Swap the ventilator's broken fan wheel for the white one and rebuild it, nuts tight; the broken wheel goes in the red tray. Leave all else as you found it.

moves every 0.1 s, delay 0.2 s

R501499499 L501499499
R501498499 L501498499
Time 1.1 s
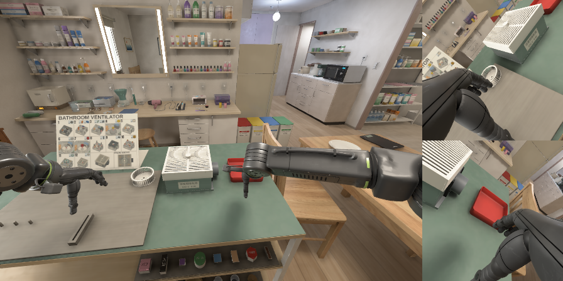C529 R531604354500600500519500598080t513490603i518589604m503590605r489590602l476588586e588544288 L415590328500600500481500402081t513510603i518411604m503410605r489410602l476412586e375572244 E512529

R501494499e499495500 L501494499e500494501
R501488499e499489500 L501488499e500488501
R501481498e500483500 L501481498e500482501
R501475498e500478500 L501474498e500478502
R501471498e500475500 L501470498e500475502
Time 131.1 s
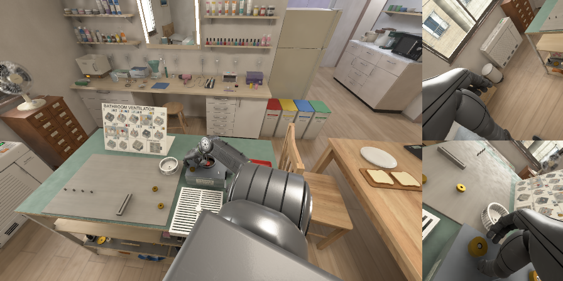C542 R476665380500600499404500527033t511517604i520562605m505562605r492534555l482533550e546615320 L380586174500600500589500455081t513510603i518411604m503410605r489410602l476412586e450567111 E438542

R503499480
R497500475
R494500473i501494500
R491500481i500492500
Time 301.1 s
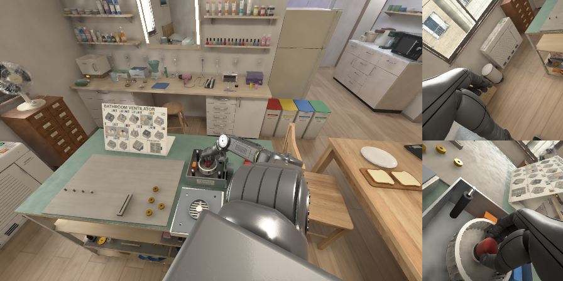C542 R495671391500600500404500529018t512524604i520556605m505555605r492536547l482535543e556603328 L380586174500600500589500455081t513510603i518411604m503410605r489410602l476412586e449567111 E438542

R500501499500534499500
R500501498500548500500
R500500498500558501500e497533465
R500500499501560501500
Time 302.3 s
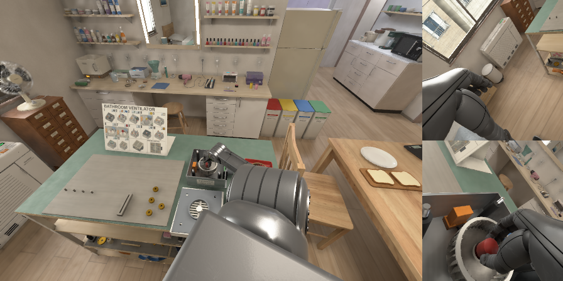C542 R495672391500600500461500592019t512524604i519556605m505555605r492536547l482535543e554616314 L380586174500600500589500455081t513510603i518411604m503410605r489410602l476412586e449567111 E438542

R503497502t499499500i500501500m500501500
R507498504t500499500i500502500m500502500
R509498508t500499499i500502500m500502499
R507499511t500498500i500503500m500503500
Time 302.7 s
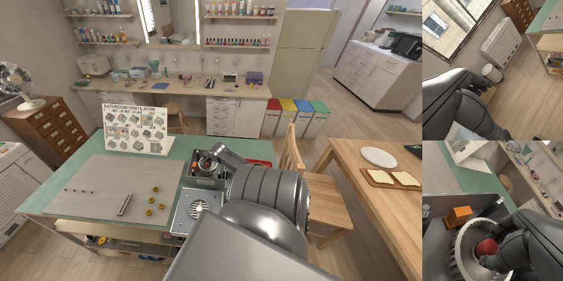C542 R495671391500600500461500592022t512521605i519557605m505556606r492536547l482535543e554616314 L380586174500600500589500455081t513510603i518411604m503410605r489410602l476412586e450567111 E438542

R498499507t500498500m500503500
R489500501t500498500i500501500m500502500
R483500495t500500499i500498500
R480500491t502502499
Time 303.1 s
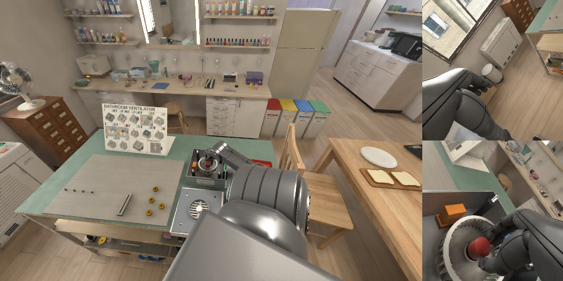C542 R497671394500600500461500592028t511518605i519560605m505559605r492536547l482535543e554615316 L380586174500600500589500455081t513510603i518411604m503410605r489410602l476412586e449567111 E438542

R485499489t504504499
R492499487t504506499
R500500486t503506500
R505500486t501500500i500501500r500498502l500500502
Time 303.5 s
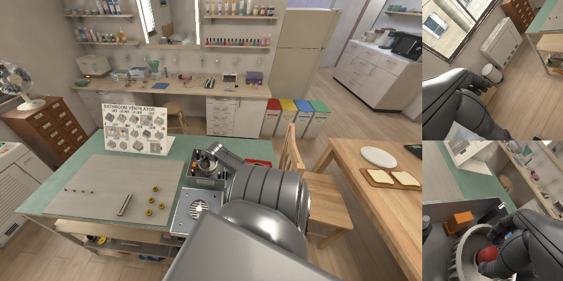C542 R492671391500600500461500592031t510515604i519558605m505560605r492536547l482535543e551617315 L380586174500600500589500455081t513510603i518411604m503410605r489410602l476412586e449567111 E438542

R512499493t500499501i501501500r500498505l500498504
R519500500i501502500r500498505l500499503
R524500506r500500503
R526500509m500494499r500500502l500500501
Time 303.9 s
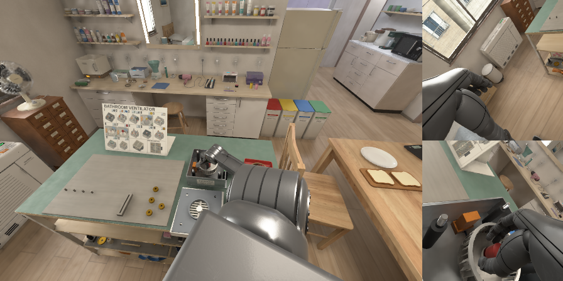C542 R493671388500600500461500592030t513518604i519559605m505564606r492534550l482534546e554617312 L380586174500600500589500455081t513510603i518411604m503410605r489410602l476412586e450567111 E438542

R519500511r500500502l501499502
R510500512i498495500m500495499
R500500513i498493500m500499500
R493499512m500501500
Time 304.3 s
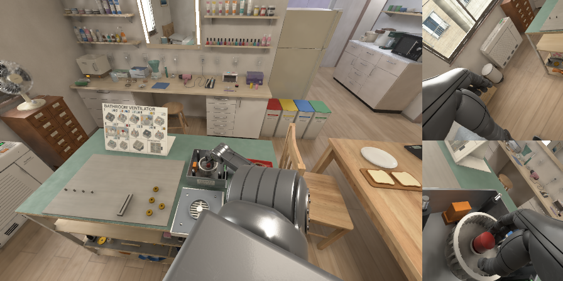C542 R499671390500600500461500592031t513518605i521564605m505560605r492534553l482533548e557615313 L380586174500600500589500454081t513510603i518411604m503410605r489410602l476412586e450567111 E438542

R487499506i500499500r500500501l500500501
R483500498i501501500
R481500493
R480499491
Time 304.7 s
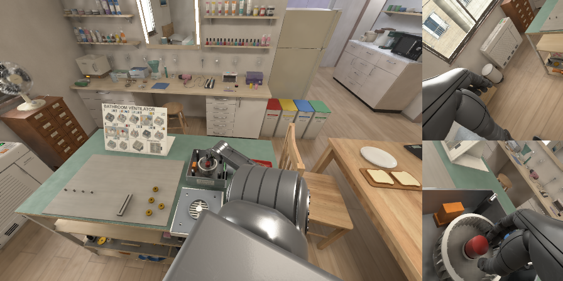C542 R497671394500600500461500592029t512517605i519559605m505560605r492534554l482533549e554615316 L380586174500600500589500455081t513510603i518411604m503410605r489410602l476412586e450567111 E438542

R485499489t505504500
R491499488t505505500
R499500486
R505500486t500501500l500500501
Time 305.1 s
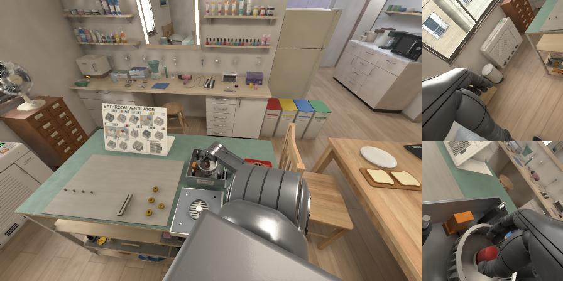C542 R491671391500600500461500592032t511516605i520560605m505560605r492534555l482533549e551617315 L380586174500600500589500455081t513510603i518411604m503410605r489410602l476412586e449567111 E438542

R513500493
R520500500i500501500r500500501
R525500506
R526500509m499495499
